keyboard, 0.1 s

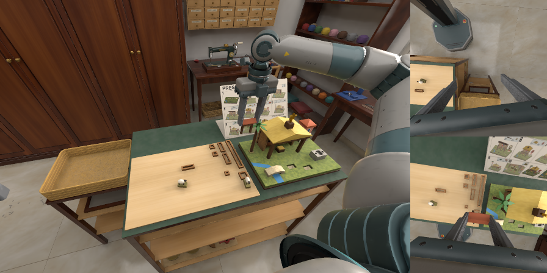R 167 371 508, 0 100 0, 97 0 25, 57. L -468 298 135, 0 100 0, -89 0 -45, 128. Base. Head -27 41. Camera 1448, 0 66 75, 100 0 0

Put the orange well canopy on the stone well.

R> d23 w2 x11
